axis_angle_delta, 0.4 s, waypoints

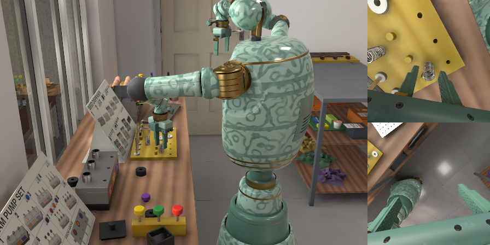R 404 -429 365, 0 0 -100, 0 -100 0, 110. L 437 91 41, 0 0 -100, -97 24 0, 39. Base. Camera -491 1448 807, 48 -80 -37, -86 -51 0

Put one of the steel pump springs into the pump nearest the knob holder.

left position: 0.0 0.0 -0.2; gripper: 0.0
base: 0.0 0.0 0.0
